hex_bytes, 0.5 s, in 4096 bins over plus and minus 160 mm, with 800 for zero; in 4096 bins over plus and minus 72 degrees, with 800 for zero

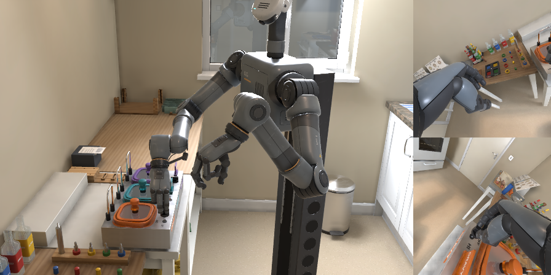R -138 768 1299, 1 100 -7, 1 -7 -100, 5, tips 16 36 123, 25 58 125, 6 58 124, -14 43 56. L 17 528 1037, 0 100 1, 94 0 34, 36, tips 17 -20 124, 26 -73 124, 6 -73 124, -13 -40 67. Base. Camera 1767, 0 36 93, 100 -1 0

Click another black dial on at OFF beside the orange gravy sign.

80180482A800800800FFF8008008008008008008008008008008008008008008008008008009EA800800800800800800800800800800800800800800800
